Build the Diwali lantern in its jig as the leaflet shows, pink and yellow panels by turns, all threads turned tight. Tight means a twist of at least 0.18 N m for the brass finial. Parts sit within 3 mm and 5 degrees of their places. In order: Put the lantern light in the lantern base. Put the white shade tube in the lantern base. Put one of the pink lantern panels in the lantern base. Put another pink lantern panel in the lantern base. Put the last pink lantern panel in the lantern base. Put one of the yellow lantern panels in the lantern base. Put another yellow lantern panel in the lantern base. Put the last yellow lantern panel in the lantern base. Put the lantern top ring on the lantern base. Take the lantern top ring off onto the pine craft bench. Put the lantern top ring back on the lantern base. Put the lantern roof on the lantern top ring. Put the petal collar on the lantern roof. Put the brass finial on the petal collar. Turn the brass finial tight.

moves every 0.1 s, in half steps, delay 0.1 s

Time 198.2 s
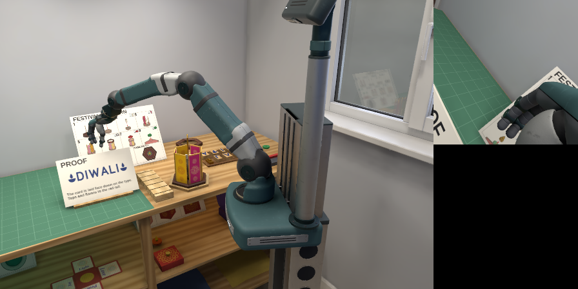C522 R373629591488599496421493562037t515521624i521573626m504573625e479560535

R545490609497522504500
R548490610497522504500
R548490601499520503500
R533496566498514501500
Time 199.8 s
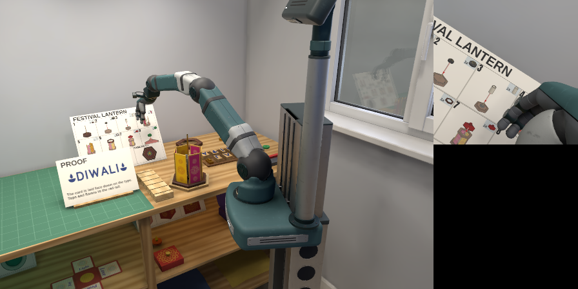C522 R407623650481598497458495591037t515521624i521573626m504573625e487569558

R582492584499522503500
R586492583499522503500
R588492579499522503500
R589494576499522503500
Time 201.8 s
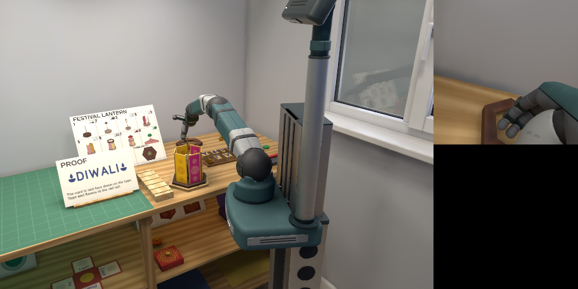C522 R451664688474597501495497600037t515521624i521573626m504573625e501592579

R512510516500502500500
R522522531500504500500
R529534541500506500500
R528536538501506502500
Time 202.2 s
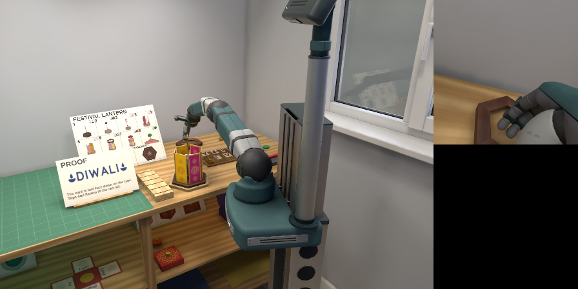C522 R454667692475597502496497600037t515521624i521573626m504573625e501596581

R521538525
R510540511
R502540504
R500536500
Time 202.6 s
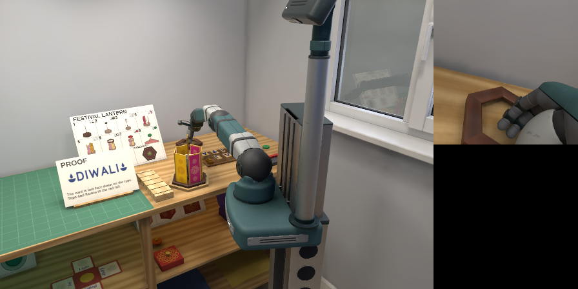C522 R457676696474597503499497600037t515521624i521573626m504573625e503608584

R500522500500500500500
hold
R500500500
hold
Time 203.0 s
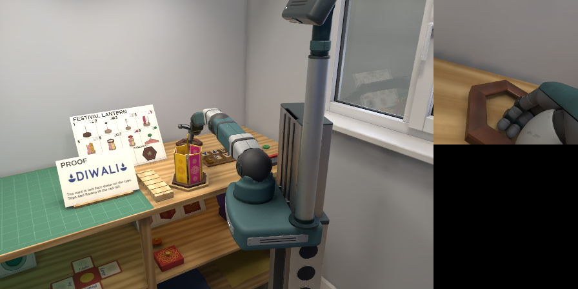C522 R457679696474597503499497600037t515521624i521573626m504573625e503610584

Rt500505500i500495500m500495500
hold
Ri500494500m500495500
Rt500504500i500494500m500495500
Rt500503500i500494500m500495500
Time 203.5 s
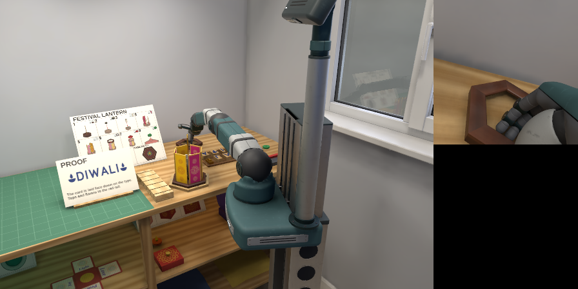C522 R457678696474597503499497600026t515526624i521566626m504567625e503610584

Rt500503500i500494500m500495500
Rt500501500i500499500m500495500
Rt500499500m500495500
Rt500503500i500496499m500500499
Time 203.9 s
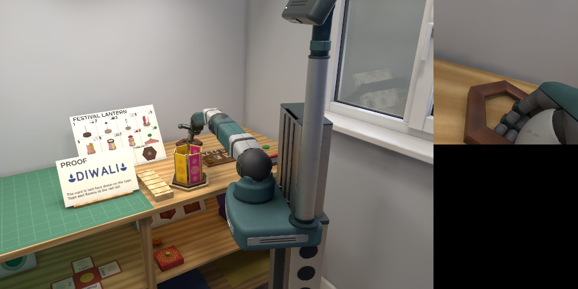C522 R457678696474597503499497600022t515526624i521564626m504562626e503610584

Rt501508498i500493498m500499499
Rt501512497i500492498
Rt501512497m500498499
Ri499492498m500496499
hold
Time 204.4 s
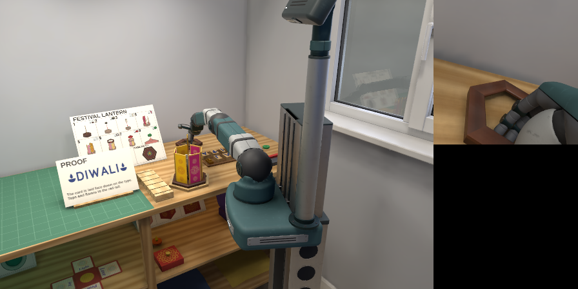C522 R457679696474597503499497600019t515528624i521562626m504563625e503610584

hold
R499476494
R496454482500498500500
R486442453500496500500
R478446424500492500500
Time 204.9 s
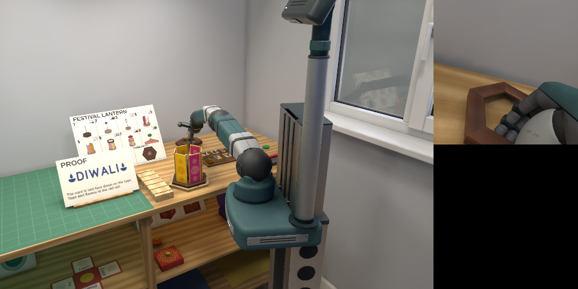C522 R457674695474597503499497600019t515528624i521562626m504562625e503604583

R476444407500492500500
R480442401500492500500
R479444399499490498500
R481444398499490498500
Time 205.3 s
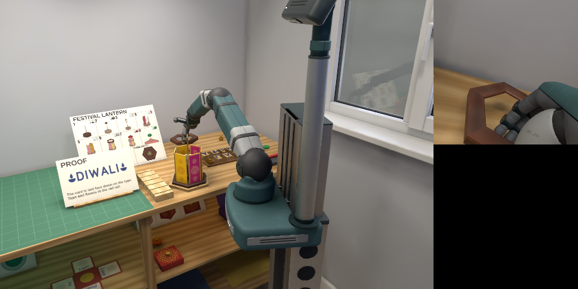C522 R452663678474596502494496600019t515528624i521562626m504562625e502579573

R482442400497490499500
R486442400497492499500
R488442399497490499500
R490442398497490499500
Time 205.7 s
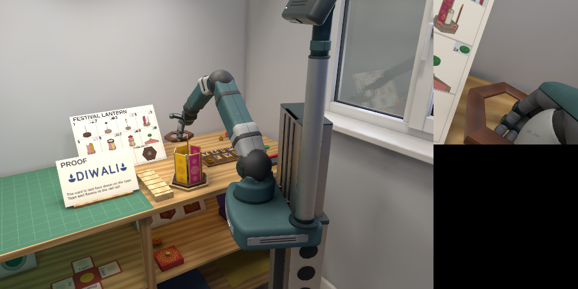C522 R449650655474597500486496599019t515528624i521562626m504562625e504557555

R492442399497490499500
R497442399498492501500
R499440400500490500500
R503440398499490498500
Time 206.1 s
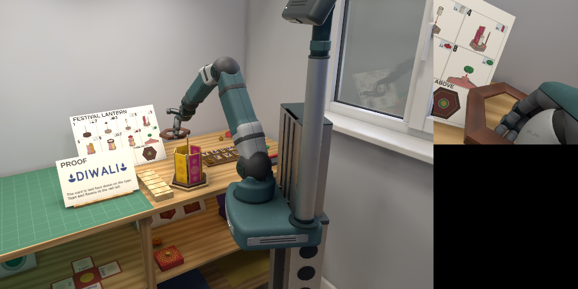C522 R448640637474597499481496598019t515528624i521562626m504562625e508548543

R506440399497490499500
R507440401497492499500
R509438402497490499500
R514438402497490499500
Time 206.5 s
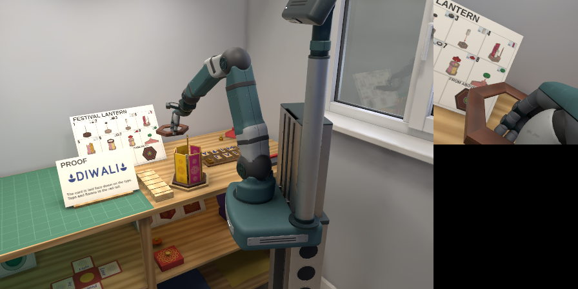C522 R449626614474597497474496596019t515528624i521562626m504562625e519537520

R516440405499490498500
R517444413500492500500
R514454428498494501500
R510466448497496499500
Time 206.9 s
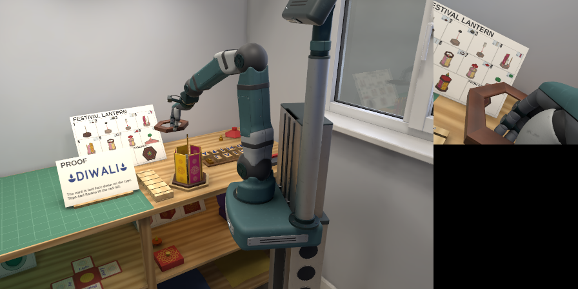C522 R453615595474597496468496595019t515528624i521562626m504562625e530535504

R505482473
R500492491499498498500
hold
hold
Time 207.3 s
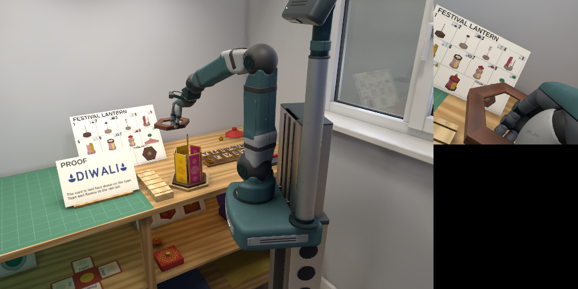C522 R454612590475597494466497594019t515528624i521562626m504562625e532535501

hold
hold
B496500503
B486500509
B471499520
